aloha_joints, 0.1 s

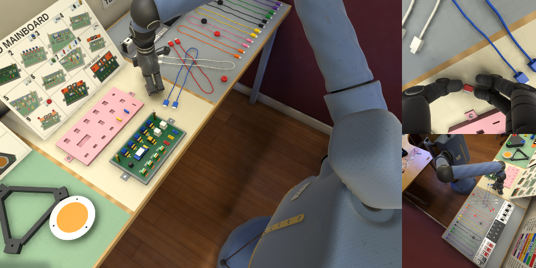R joints 127 29 -126 101 -67 28 8, 786 -169 742, 1 2 -100, -87 50 0, 22, tips 0 -23 158, 15 21 159, -15 21 160. Torso joints 321. Base. Camera 233 352 1618, 27 -44 -85, -83 -56 3
[2.219, 0.503, -2.196, 1.766, -1.167, 0.484, 0.143, 0.15, 0.000, -0.023, 0.158, 0.015, 0.021, 0.159, -0.015, 0.021, 0.160, 0.321, 0.000, 0.000, 0.000]

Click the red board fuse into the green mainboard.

[2.214, 0.503, -2.198, 1.767, -1.164, 0.479, 0.143, 0.15, 0.000, -0.023, 0.159, 0.015, 0.022, 0.161, -0.015, 0.022, 0.161, 0.320, 0.000, 0.000, 0.000]
